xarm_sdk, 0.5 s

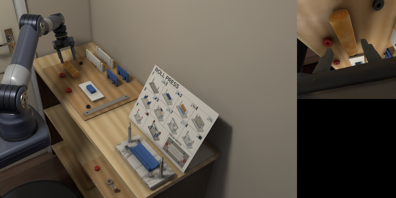R 496 376 89, -2 -42 -91, 100 -4 0, 66. Base. Camera -165 -1126 1122, 50 59 -63, 78 -62 4
arm.set_servo_cartesian([495.9, 375.7, 88.8, -179.7, 24.9, 88.0])
arm.set_gripper_position(508)
base.move(0.0, 0.0, 0.0)

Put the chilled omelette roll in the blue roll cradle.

arm.set_servo_cartesian([496.5, 361.8, 60.3, -180.0, 24.6, 87.4])
